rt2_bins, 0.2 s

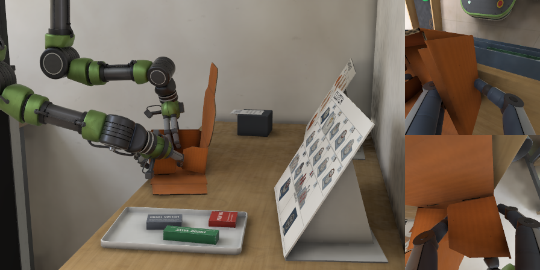R 454 -11 917, -3 83 -56, -100 -3 0, 91, tips 0 -40 151, 12 52 150, -12 84 142. L 429 196 911, 21 -33 -92, -5 94 -35, 5, tips 0 11 142, 12 -13 146, -12 -10 144. Base. Camera 904 -1536 1367, -21 95 -23, 98 22 -1

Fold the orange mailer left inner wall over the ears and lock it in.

0 128 128 128 128 128 128 86 128 132 127 128 128 128 128 128 128 128 127 126 152 135 129 255 128 128 128 128 129 127 128 129 127 128 128 128
